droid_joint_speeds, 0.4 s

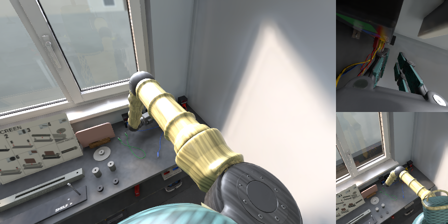R joints 94 16 4 72 -102 -90 67, 772 -605 96, -7 -100 -2, 1 -2 100, 24. Torso joints 748. Camera 111 -60 844, 54 -53 -66, -70 -72 0

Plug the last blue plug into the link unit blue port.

[0.08, 0.02, 0.02, 0.12, -0.01, 0.09, -0.08, 0.76, 0.000]
